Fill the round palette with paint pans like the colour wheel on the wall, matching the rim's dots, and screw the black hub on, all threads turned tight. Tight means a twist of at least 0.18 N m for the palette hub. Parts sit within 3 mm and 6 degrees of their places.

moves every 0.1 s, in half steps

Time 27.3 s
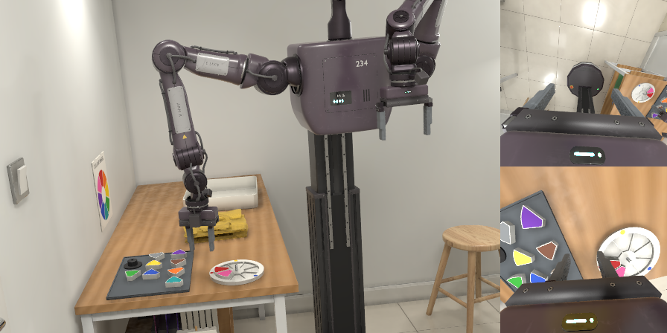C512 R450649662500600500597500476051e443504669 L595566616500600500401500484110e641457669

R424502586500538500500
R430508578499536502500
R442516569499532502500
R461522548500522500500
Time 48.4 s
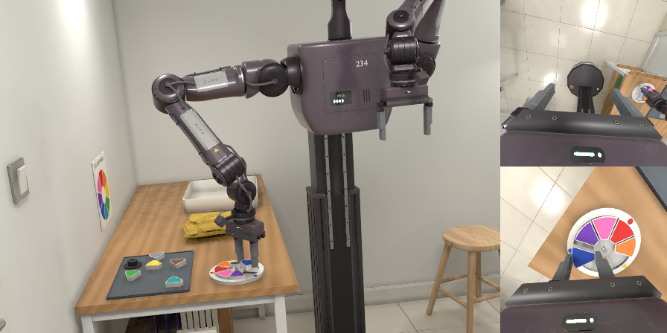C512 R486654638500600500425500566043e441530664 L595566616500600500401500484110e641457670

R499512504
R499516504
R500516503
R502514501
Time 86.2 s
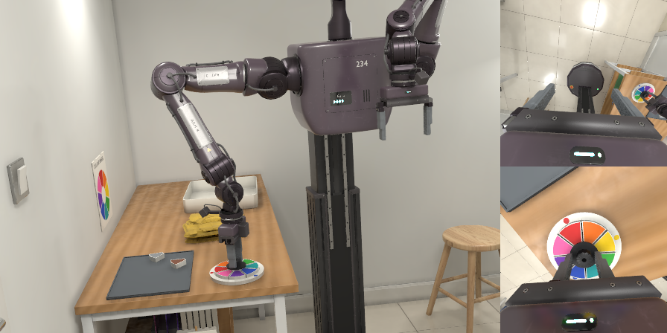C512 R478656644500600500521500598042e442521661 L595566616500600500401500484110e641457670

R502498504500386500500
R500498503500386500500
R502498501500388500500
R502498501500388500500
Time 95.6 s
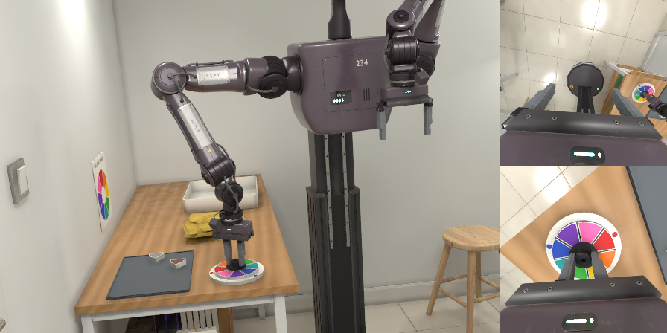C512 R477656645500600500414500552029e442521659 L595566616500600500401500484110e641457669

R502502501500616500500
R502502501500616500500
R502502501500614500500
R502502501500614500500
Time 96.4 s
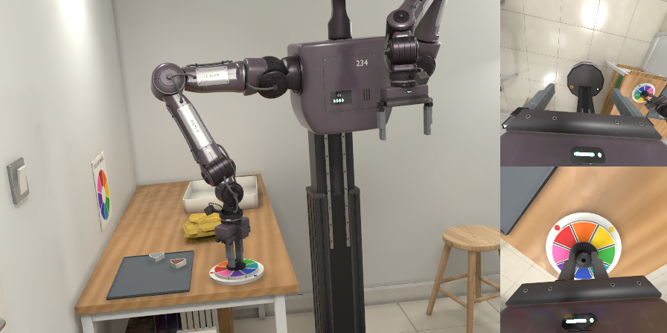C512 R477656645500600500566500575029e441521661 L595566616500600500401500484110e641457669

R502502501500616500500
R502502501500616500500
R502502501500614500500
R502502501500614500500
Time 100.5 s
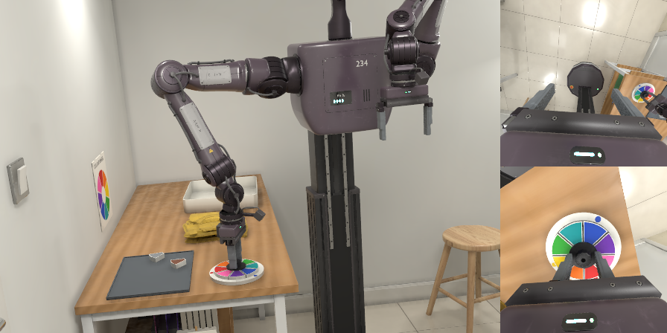C512 R477656644500600500476500403039e444519654 L595566616500600500401500484110e641457669

hold
R502498501500502500494
hold
R502498501500508500500
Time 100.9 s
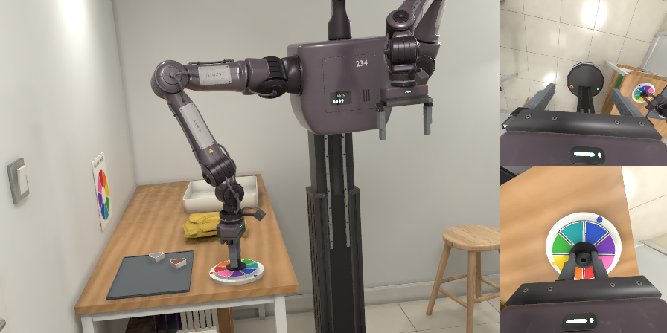C512 R477656645500600500477500403029e443519654 L595566616500600500401500484110e641457669

R502500501500548500500
R502502501500592500500
R502502501500610500500
R502502501500614500500
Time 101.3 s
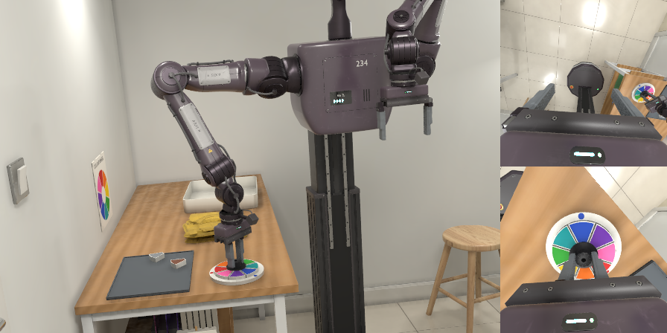C512 R477656645500600501436500424029e443520657 L595566616500600500401500484110e641457669

R502502501500614500500
R502502501500614500500
R502502501500616500500
R502502501500614500500
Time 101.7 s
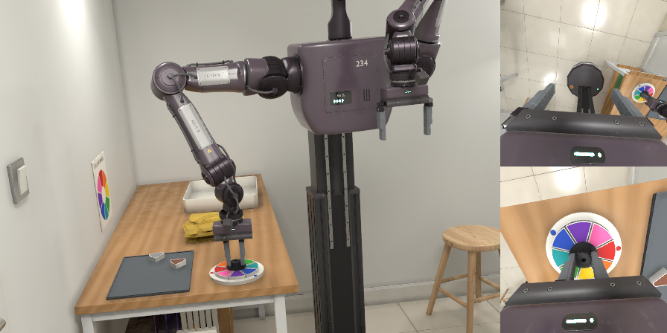C512 R477656645500600500401500511029e442521659 L595566616500600500401500484110e641457669

R502502501500614500500
R502502501500614500500
R502502501500616500500
R502502501500616500500
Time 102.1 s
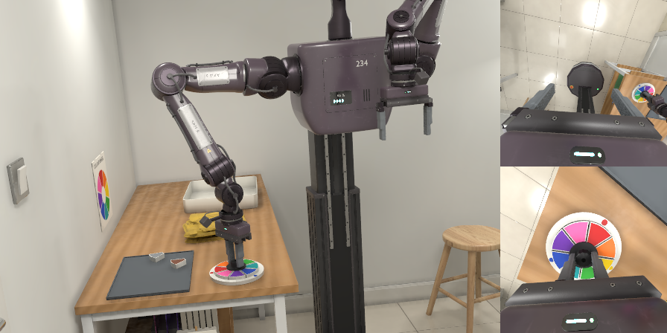C512 R478656645500600500445500583029e442521660 L595566616500600500401500484110e641457669

R502502501500614500500
R502502501500614500500
R502502501500614500500
R502502501500614500500
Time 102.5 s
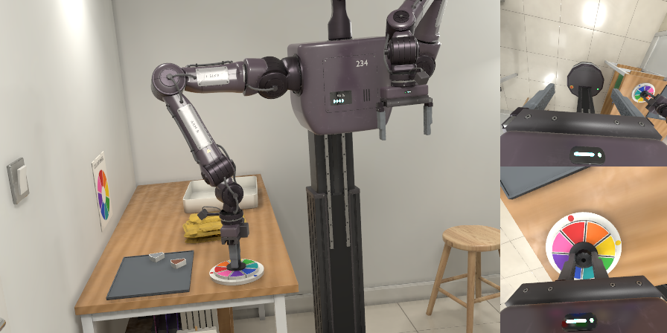C512 R478656645500600500528500596029e441521661 L595566616500600500401500484110e641457669

R500502503500614500500
R500502503500616500500
R500502503500614500500
R500502503500614500500
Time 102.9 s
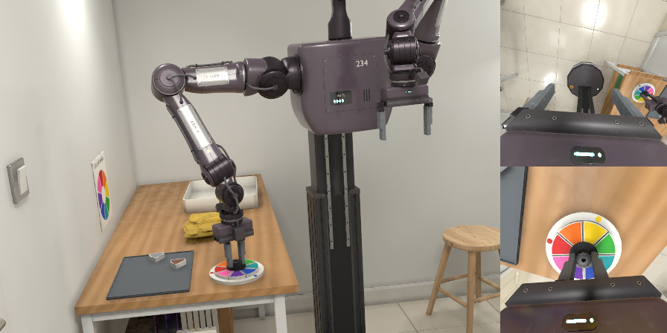C512 R478656645500600499592500540029e441522662 L595566616500600500401500484110e641457669

R500502503500614500500
R500502503500614500500
R500502503500614500500
R502502501500608500500
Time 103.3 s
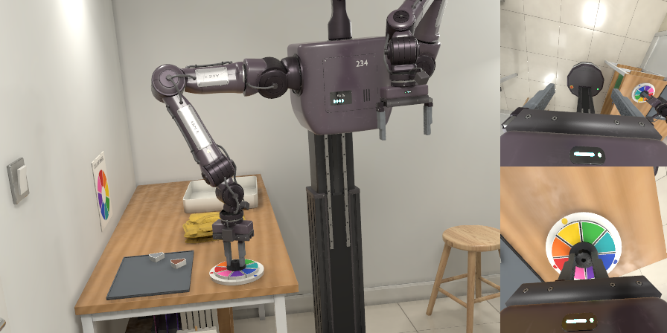C512 R477656645499600500590500456029e441522662 L595566616500600500401500484110e641457669

R502502501500566500500
R502502501500522500500
hold
hold
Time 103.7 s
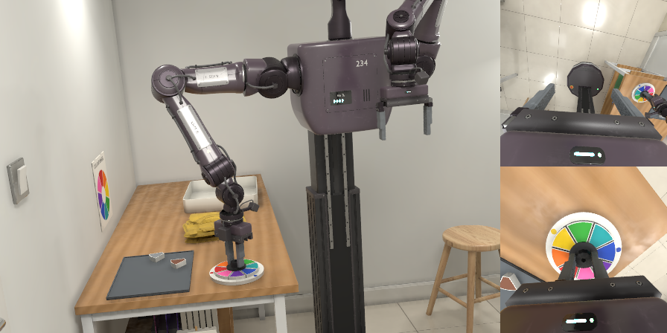C512 R477656645499600500573500432029e441523663 L595566616500600500401500484110e641457669

R500502503500502500513
hold
hold
hold
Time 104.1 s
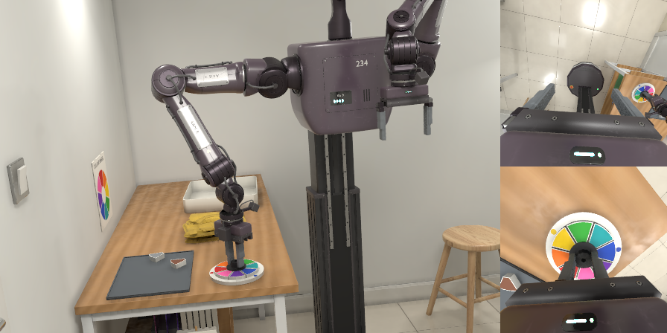C512 R477656645499600500573500431033e441523663 L595566616500600500401500484110e641457669

hold
hold
R503498502500474500500
R503496502500426500500
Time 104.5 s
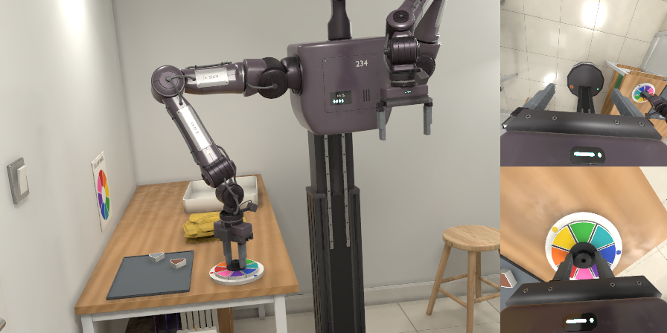C512 R477657645500600500578500437042e441523663 L595566616500600500401500484110e641457669

R502494501500396500500
R502496501500388500500e500492493
R502498501500388500500
R500500503500388500500
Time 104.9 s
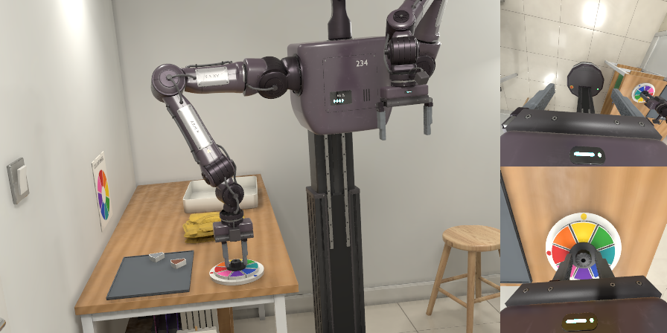C512 R478656645500600500597500526042e441522662 L595566616500600500401500484110e641457669

R502498501500386500500
R500498503500386500500
R500498503500388500500
R502498501500388500500
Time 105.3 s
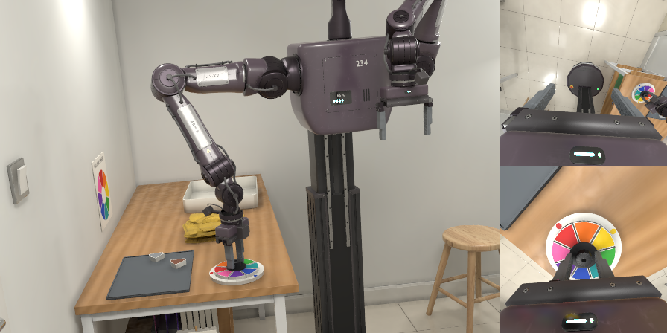C512 R477656645500600500542500591042e441522661 L595566616500600500401500484110e641457669

R503498502500386500500
R503500502498386499500
R500500503498388499500
R500498503500388500500e502498491
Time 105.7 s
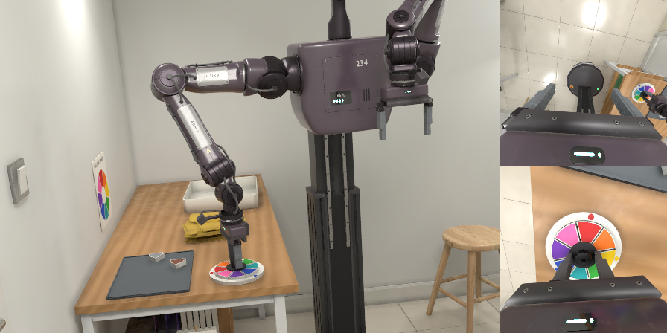C512 R478656645501600500468500595042e441521661 L595566616500600500401500484110e641457669

R502498501499386502500
R502498501499386502500
R502498501500388500500
R500498503500388500500
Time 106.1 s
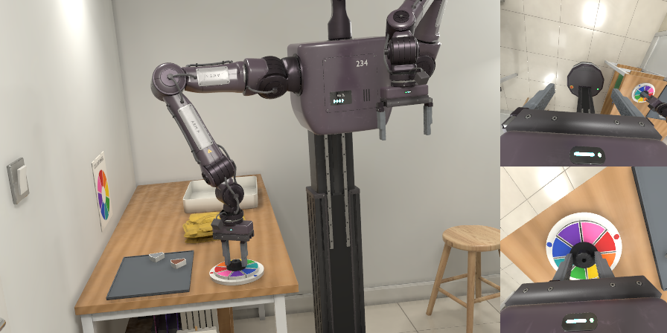C512 R478656645500600500407500536042e442521659 L595566616500600500401500484110e641457669

R500498503500388500500
R502498501500388500500e503498490
R502500501500386500500
R503498502500386500500
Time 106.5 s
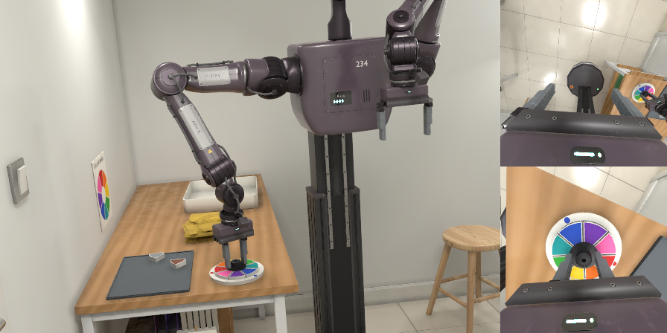C512 R478656644500600500418500442042e442521657 L595566616500600500401500484110e641457670

R502498501500388500500
R500498503500388500500e506496482
R500498503498412499476
R500498503500460500500
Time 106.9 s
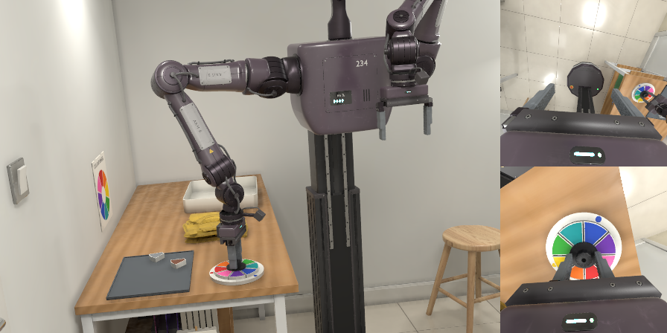C512 R477656645500600500476500403042e444519654 L595566616500600500401500484110e641457670

R502498501500490500500
hold
hold
hold
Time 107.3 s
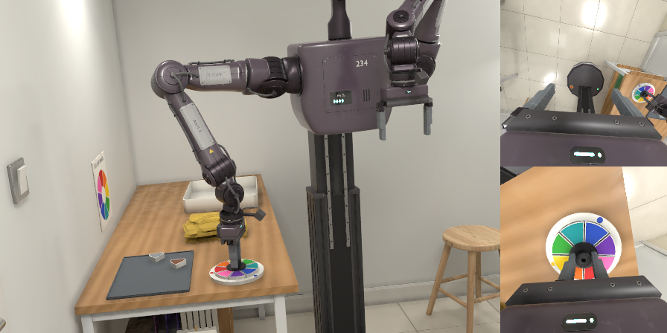C512 R478656645500600500478500403028e444519654 L595566616500600500401500484110e641457670

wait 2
R502502501
R500508503
R500510503500526500500e490524533
R500510503500568500500
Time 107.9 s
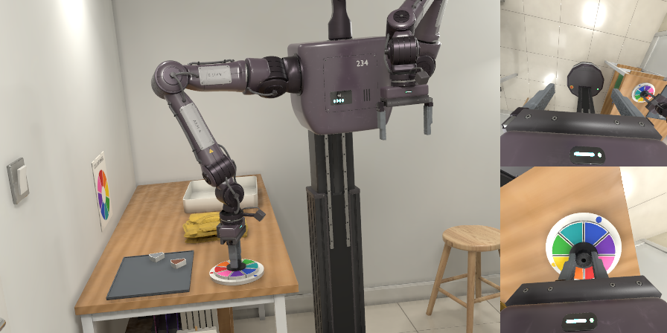C512 R478656645500600500470500405028e443520656 L595566616500600500401500484110e641457669

R500510503500596500500
R500510503500606500500
R500510503500608500500
R500510503500608500500
